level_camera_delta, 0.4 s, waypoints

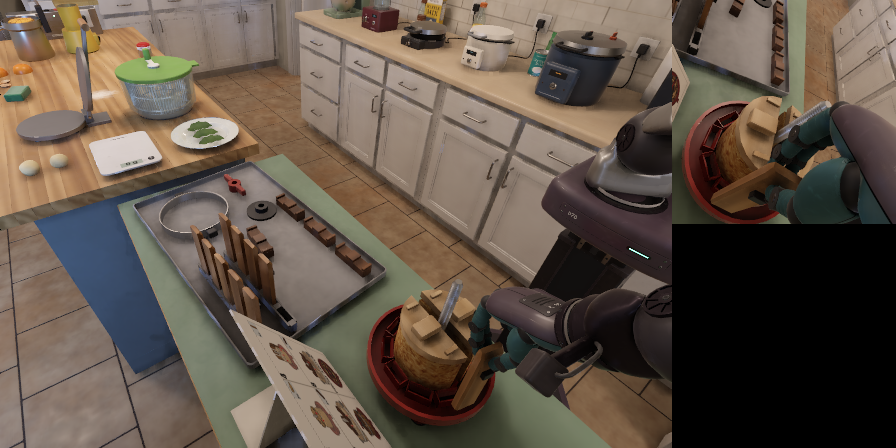R 213 427 243, 0 100 0, -34 0 94, 7, tips 15 36 124, 24 57 126, 7 58 125, -10 42 56, -22 42 51. Base. Camera 1536, 2 66 75, 100 -4 0

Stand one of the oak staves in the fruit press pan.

R501518520500517499493t502519493i498489496m499491496r500500500l500500500
